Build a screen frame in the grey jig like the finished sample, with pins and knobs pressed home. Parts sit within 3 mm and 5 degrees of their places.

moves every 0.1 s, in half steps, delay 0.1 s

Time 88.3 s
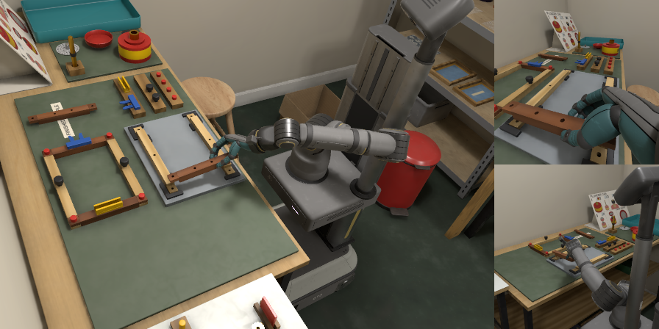C545 R506725471444573462451507587019t513524605i520556605m505555605e624703479

R498502499495498509500e512520496
R498504499492496514500
R500510500494496515500e519536495
R500532500496496511500e516540491
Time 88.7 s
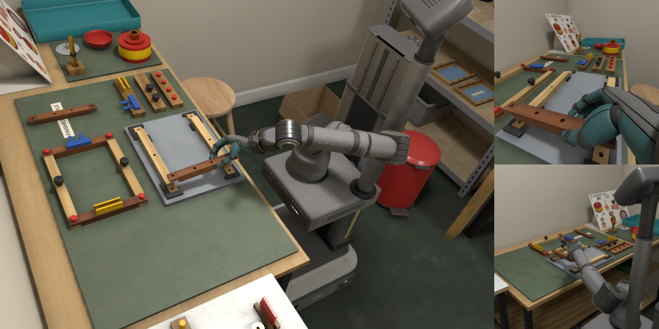C545 R506726471440569459449507586019t513524605i520556605m505555605e626706479

R499556502
R497560501
R497550501
R496528500
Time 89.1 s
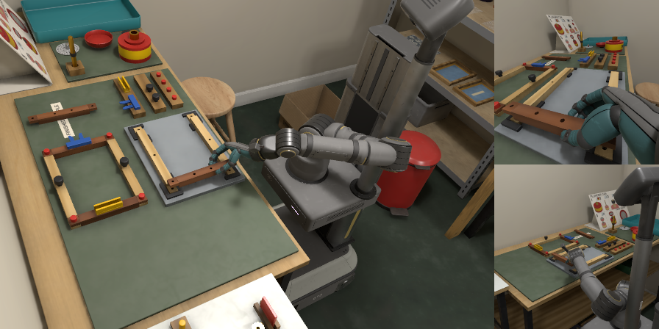C545 R506733471439567458448506585019t513524605i520556605m505555605e627711478

R494514500
R494508500497500503500
R496508500496500505500
R497506503
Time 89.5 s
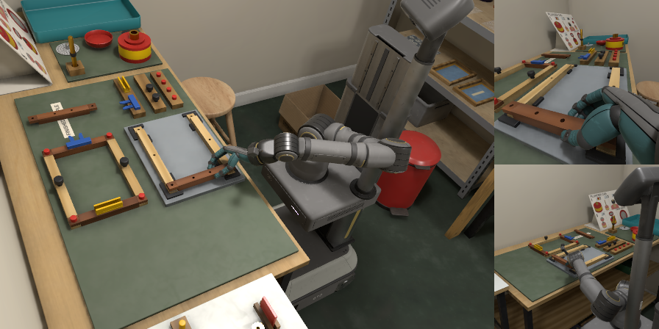C545 R506735471438566457448506585019t512524605i520556605m505555605e627712478

R496504505499500504500
R496504505507500505500
R497506503512500507500
R497510501512500507500
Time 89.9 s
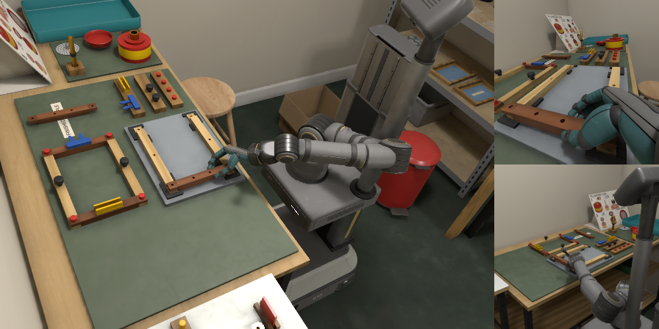C545 R505736471436565459448503585019t512524605i520556605m505555605e628713478

R500514500e505530491
hold
hold
hold
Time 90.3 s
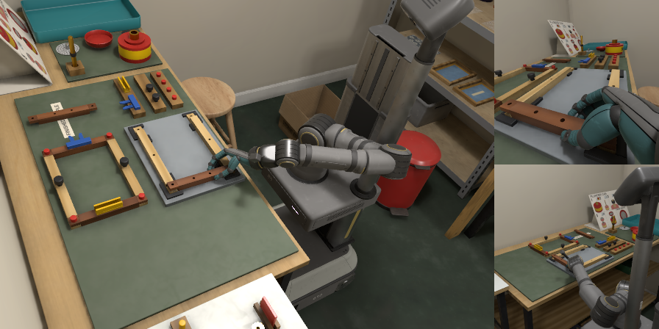C545 R506737471435565461448499585019t513524605i521556605m505555605e629717477

hold
hold
R498494499499502497500
R498484499500502496500
R498474499498502493500
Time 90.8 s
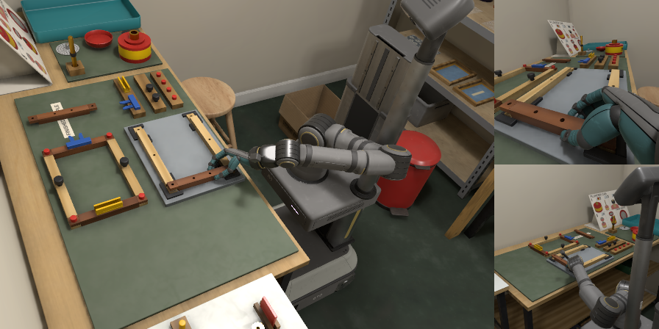C545 R506737471435565461448500586019t513524605i521556605m505555605e629717476

R497468501498500493500
R499466502498500493500
R499466502498500493500
R500466500498502493500
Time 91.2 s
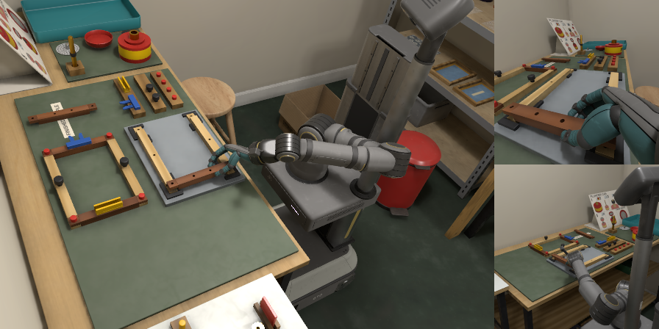C545 R506732471437567461449502586019t513524605i521556605m505555605e627714476

R499466502498502493500
R500466500498502493500
R499466502498500493500
hold
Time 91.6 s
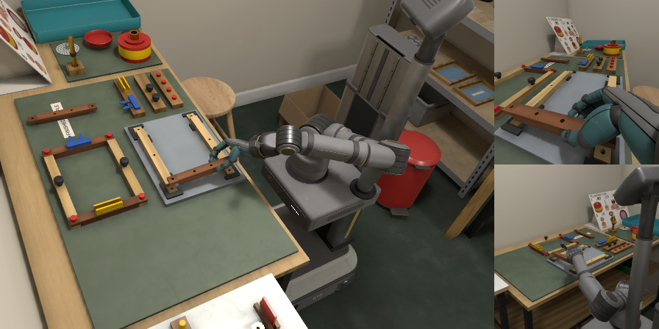C545 R506727471439569461450505586019t513524605i521556605m505555605e626711476

R497486501
R497494501
hold
hold
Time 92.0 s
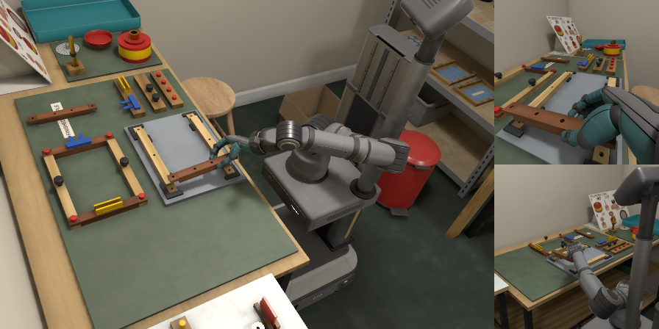C545 R506725471440570460449506586019t513524605i521556605m505555605e625710476

hold
R497502501494500504500
R497510503490500509500
R497532503490500509500
R499556504
R499558504497500503500
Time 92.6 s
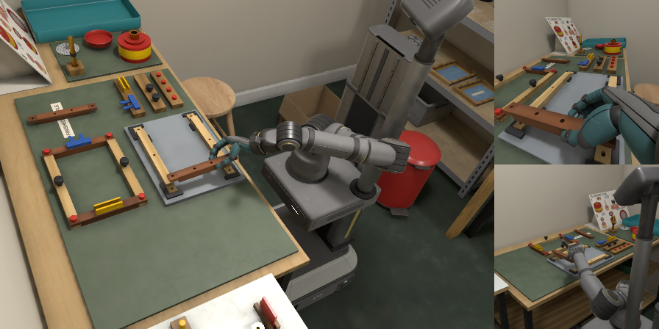C545 R506728471438566458449507586019t513524605i521556605m505555605e627712477

R499548504
R496528500
R494514498
R494508498499500502500
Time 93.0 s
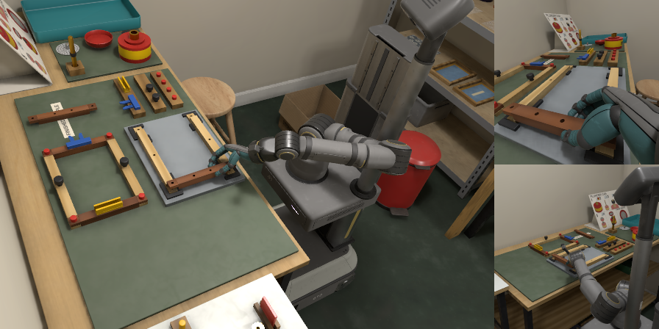C545 R506735471437565457449507586019t513524605i521556605m505555605e628713477

R496506500496500505500
R496506505
R495504507499500504500
R496506505507500505500
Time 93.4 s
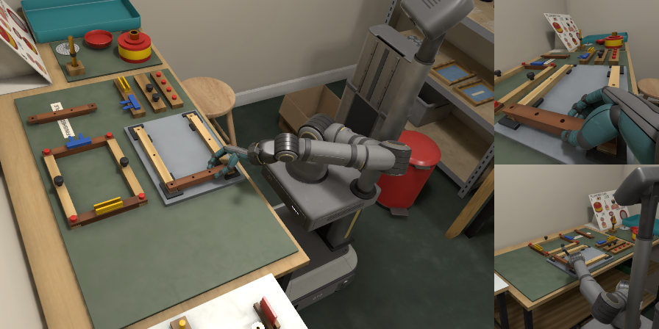C545 R505736471436563456449508586019t512524605i520556605m505555605e628713477

R497506503512500507500
R497512501512500507500
R499514502
hold
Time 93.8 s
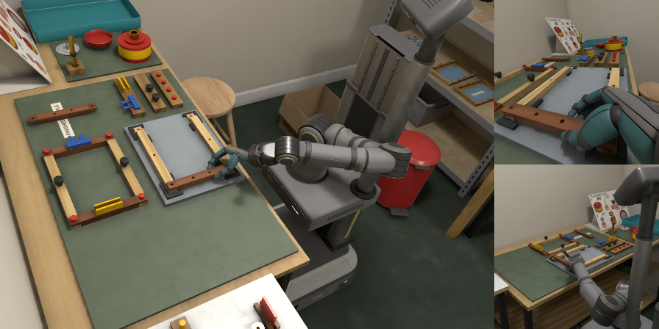C545 R505737472434563459448502586019t512523605i520555605m505555605e629716477

hold
hold
hold
Rt502510498i500497499m500495498
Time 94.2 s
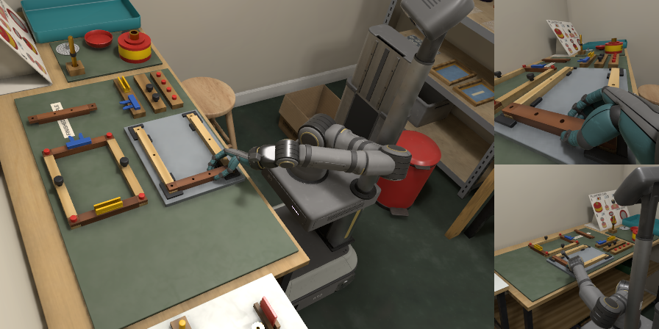C545 R505738472434563460448501586019t512523605i520555605m505555605e629717477

R497498501t500504500i500499500m500498500
Rt500499500i500501500m500501500
Rt500499500i500502500
Rt500499500i500502500m500502500
Rt500498500i500503500m500503500
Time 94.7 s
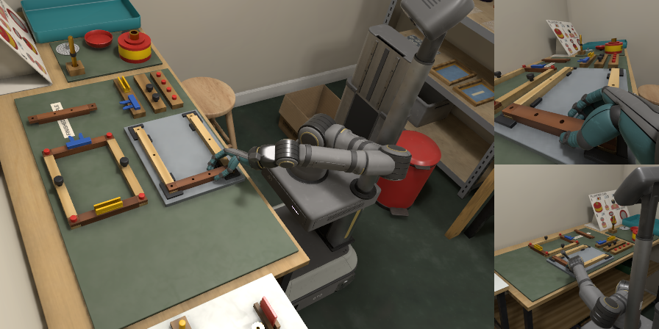C545 R505738472434563460449501586023t512521606i521557605m505556605e629717477

Rt500493499i500506500m500506500
Rt500489499i500511500m500511500
Rt500491499m500509500
Rt500495499i499505500
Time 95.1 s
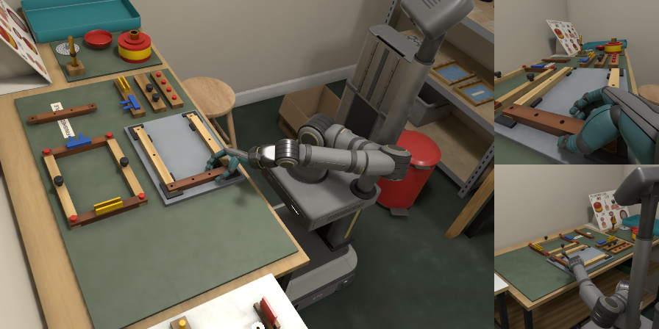C545 R505738472434563460449501586041t512512605i521566605m505566605e629717477

hold
R497498501
R497484501
R497470501
R499454502
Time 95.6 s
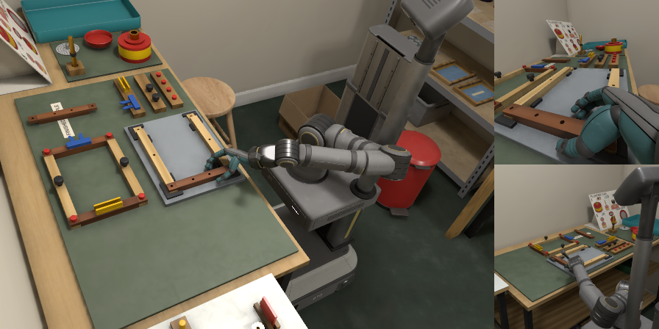C545 R505737472434563460449501586044t512511604i520568605m505568605e629717476

R499448502
R499458502
R497474501
hold
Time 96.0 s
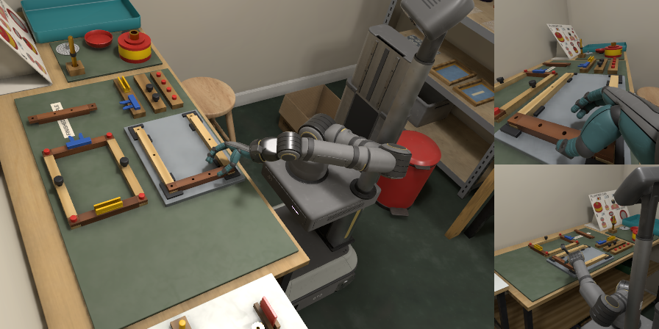C545 R505730472434563460449501586044t512511604i520568605m505568605e628715477

hold
hold
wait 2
Re498522489
Re495536481
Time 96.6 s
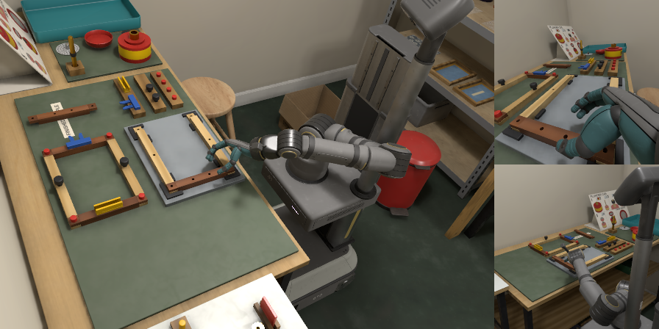C545 R505729472434563460449501586044t512511604i520568605m505568605e628715476

hold
hold
hold
hold
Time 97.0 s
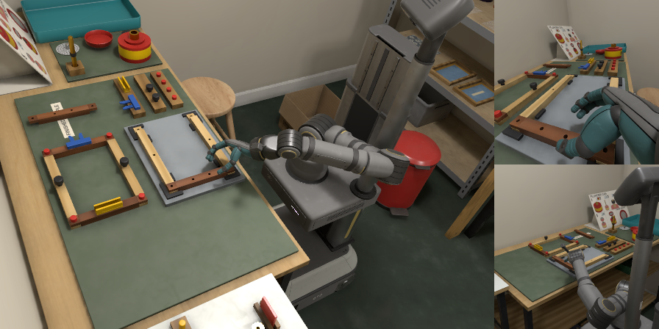C545 R505729472434563460449500586044t512511604i520568605m505568605e627720474

hold
B500499500
B502490500
B505475500
B509459500
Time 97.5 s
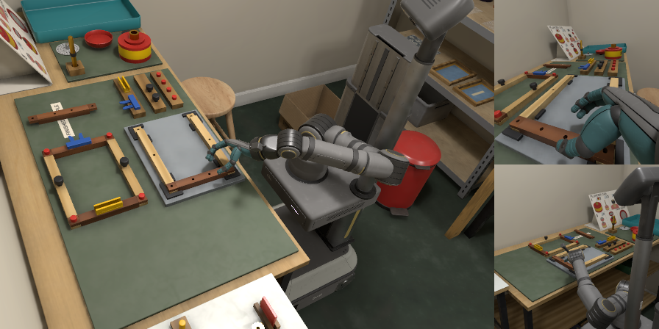C545 R504729473434563460448500586044t512511604i520568605m505568605e625719477

B511449500
B511448500
B509454500
B507467500
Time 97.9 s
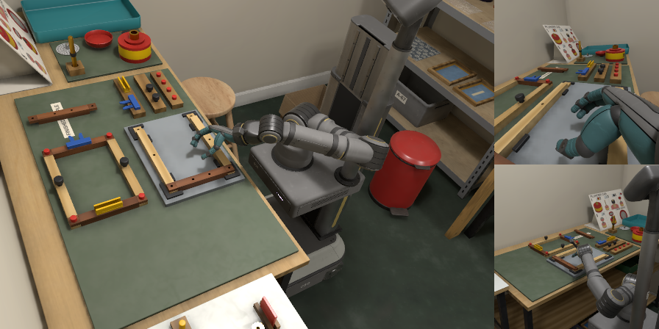C545 R490729489434563460449501586044t512511604i520568605m505568605e611719492

B503484500
hold
hold
hold
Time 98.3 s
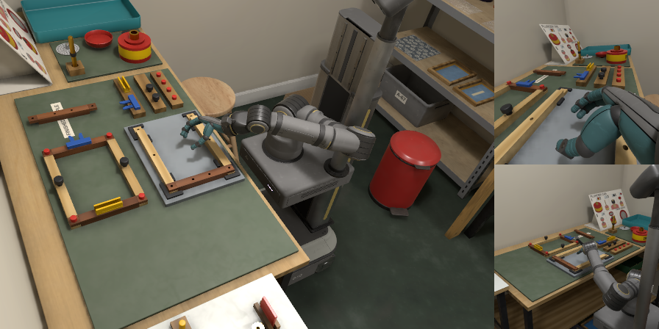C545 R486729493434563460448501586044t512511604i520568605m505568605e608720495

hold
R477500510
R452500520
R417500532501502498500
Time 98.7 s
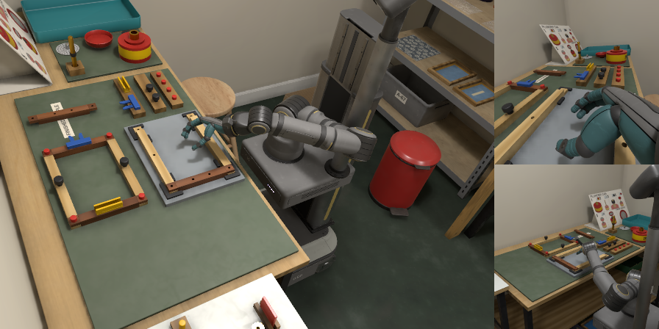C545 R485729494434563460449501586044t512511604i520568605m505568605e607718495

R390502541
R372502549501502496500
R363502554501502496500
R359500554
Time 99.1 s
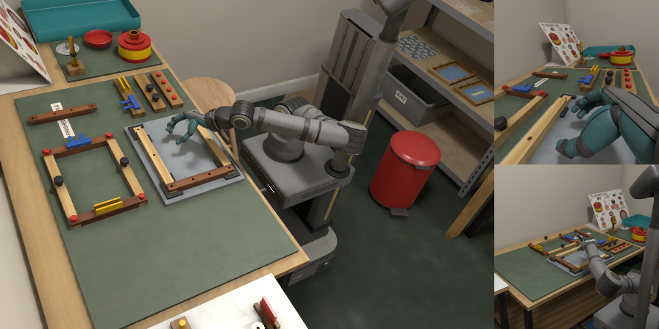C545 R470729499435565461449501586044t512511604i520568605m505568605e590706490

R358500556503502497500
R356500556503502497500
R356498556503504497500
R356500556501504496500
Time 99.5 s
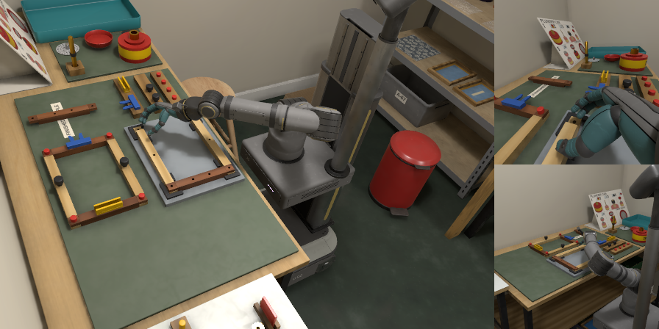C545 R448730507436567463451500587044t512511604i520568605m505568605e567697490

R356500556501504496500
R356500556501504496500
R358500556
R358500556501502496500
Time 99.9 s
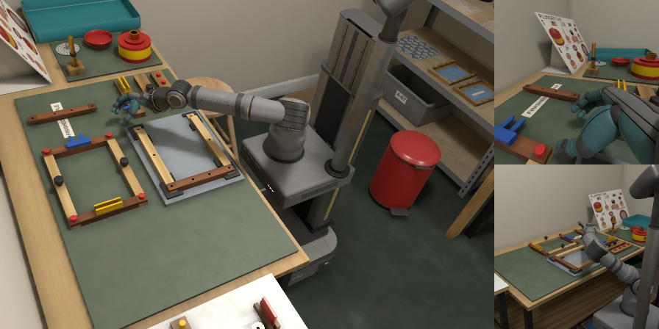C545 R427730516436569465453500588044t512511604i520568605m505568605e545697494

R358502556501502496500
R361506555
R368514552501502498500
R396528541
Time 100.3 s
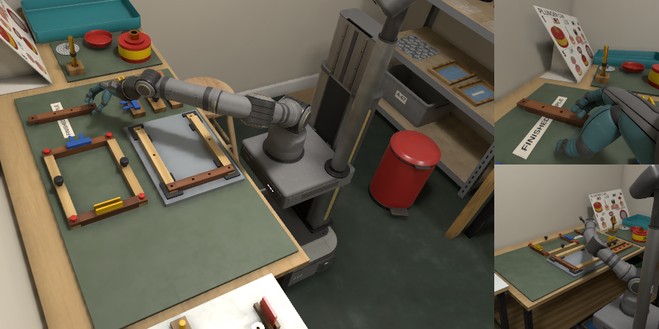C545 R406729524437570467454500589044t512511604i520568605m505568605e523704504

R428540530
R461536517500500500500
R482524508
hold
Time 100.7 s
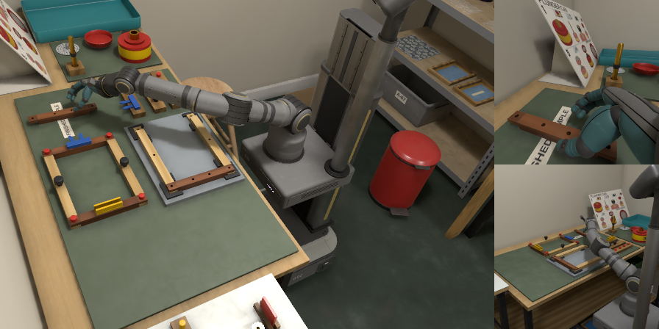C545 R394734528437571467454500589044t512511604i520568605m505568605e515710510

hold
hold
hold
hold
hold
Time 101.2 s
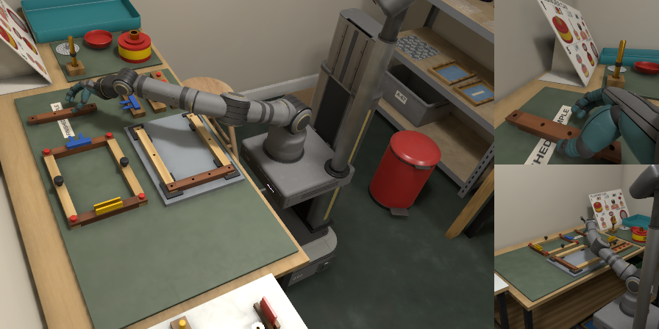C545 R394735529437571467454500589044t512511604i520568605m505568605e515711510

hold
R503498499
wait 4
R505502504t501506500i500495500m500495500
R510508506500498500500
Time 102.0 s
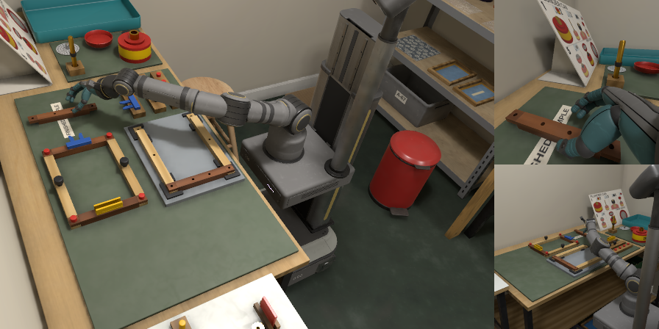C545 R394735528437571467454500589043t512511604i520567605m505567605e515710510

R514516508
R512522507500498500500t500504500i500496500m500495500
R508526507t500503500i500496500e506504490
R505526504t500503500i500496500m500496500e502508490
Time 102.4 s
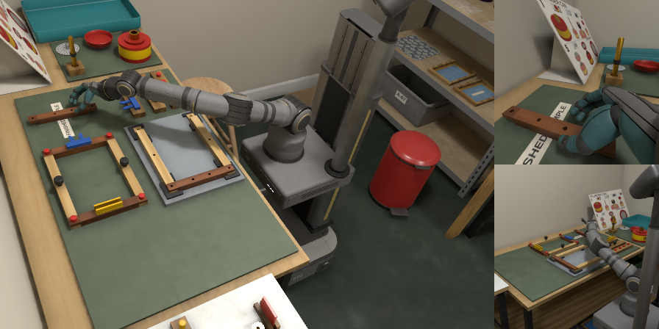C545 R396738529437571467453500588031t513517604i520561605m505561605e517709509

R501524503t500503500i500496500m500496500
R501518503t500503500i500496500m500496500
Rt500503500i500496500m500496500
Rt500503500i500496500m500495500
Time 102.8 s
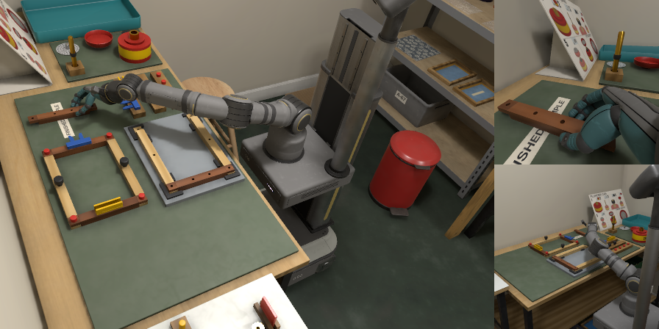C545 R396741530438571467453500588023t513520604i520556605m505556605e517710508

Rt500504500i500496500
Rt500501500i500501500m500499500
Rt500507499i500499500m500498499
Rt501512497i499496499m500496498
Rt501513496i499494498m500495497
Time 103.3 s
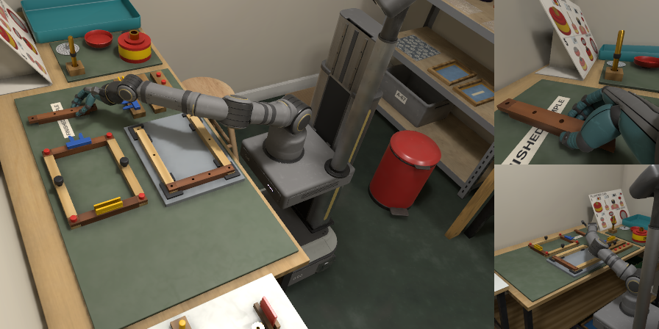C545 R396741530438571467453500588020t513522604i520555605m505555605e517710507

Rt500514496i499493498m500493497
R500498500t500513497
R500486500
R500472500
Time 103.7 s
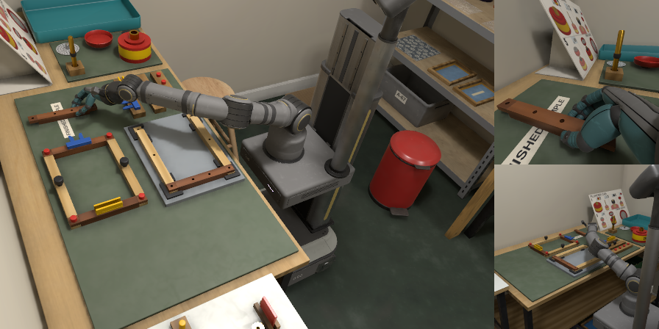C545 R396741530438571467453500588019t513523604i520554605m506555605e517710507

R500450500
R500430500
R499412502
R499404502
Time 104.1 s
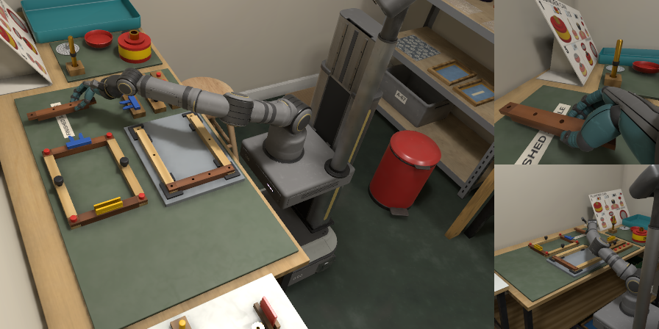C545 R396732530438571467453500588019t513523604i520554605m506555605e517708509

R499410502
R500426500
R500452500500498500500
hold
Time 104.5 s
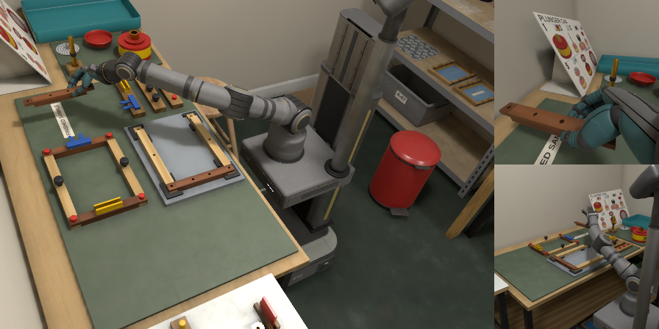C545 R396720530438571467453500588019t513523604i520554605m506555605e516705513

hold
hold
hold
B499500500
B491503500
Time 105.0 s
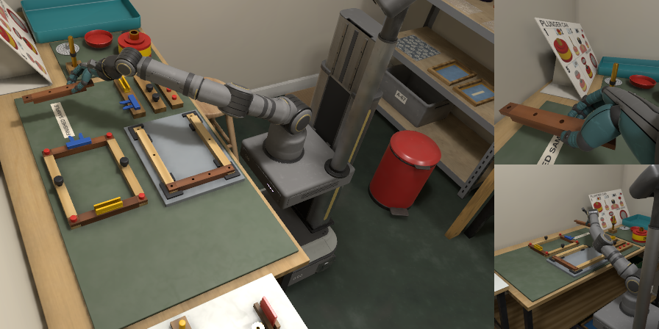C545 R396719530438571466452500588019t513523604i520554605m506555605e516705514

B477509500
B462515500
Rt502513496m499493498 B453518500
B451518501
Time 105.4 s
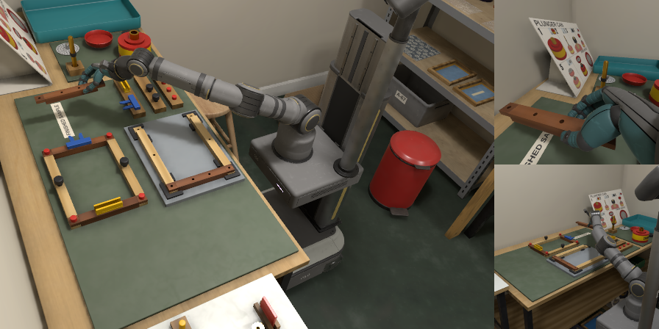C545 R410719532438571466452500588019t513523604i520554605m505554605e530705516

B458515501
B472510500
hold
hold
